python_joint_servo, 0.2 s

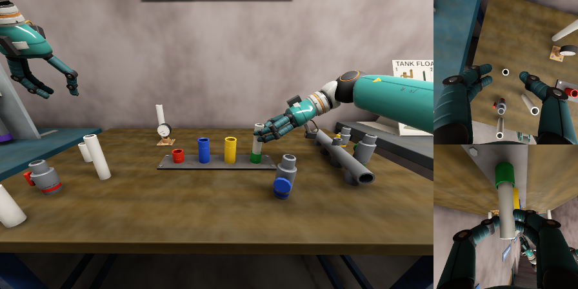R joints 57 35 -17 63 -88 74 24, 618 -132 107, 19 80 -57, -97 23 1, 18, tips 0 -16 144, 12 19 146, -12 19 146. L joints 69 67 -32 76 -115 86 -61, 629 439 228, 41 9 -91, 21 -98 -1, 47, tips 0 33 146, 12 -31 147, -12 -31 147. Torso joints 463. Base. Head 0 25. Camera 198 0 264, 91 0 -42, 0 -100 0
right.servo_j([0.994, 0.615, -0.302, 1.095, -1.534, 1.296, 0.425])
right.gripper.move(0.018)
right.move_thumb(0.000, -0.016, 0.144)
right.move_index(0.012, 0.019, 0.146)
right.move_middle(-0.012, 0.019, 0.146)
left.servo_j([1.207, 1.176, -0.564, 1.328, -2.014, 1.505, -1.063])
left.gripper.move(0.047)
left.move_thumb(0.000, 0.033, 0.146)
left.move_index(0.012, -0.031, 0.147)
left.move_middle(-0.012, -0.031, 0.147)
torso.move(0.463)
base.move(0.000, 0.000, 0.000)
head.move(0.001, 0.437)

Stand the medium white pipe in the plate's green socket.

right.servo_j([0.989, 0.605, -0.309, 1.071, -1.542, 1.288, 0.403])
right.gripper.move(0.003)
right.move_thumb(0.000, 0.008, 0.132)
right.move_index(0.012, -0.002, 0.137)
right.move_middle(-0.012, -0.003, 0.137)
left.servo_j([1.214, 1.176, -0.563, 1.326, -2.014, 1.508, -1.064])
left.move_thumb(0.000, 0.032, 0.146)
torso.move(0.462)
